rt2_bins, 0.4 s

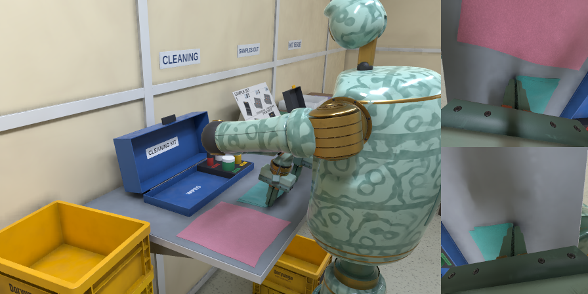R 307 -287 23, 21 1 -98, -98 -2 -21, 3. L 309 -57 21, 22 0 -98, 98 2 22, 3. Base. Camera -111 943 587, 50 -80 -32, -85 -53 0

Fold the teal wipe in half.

0 124 128 129 128 146 128 196 124 128 129 128 144 128 195 128 128 128
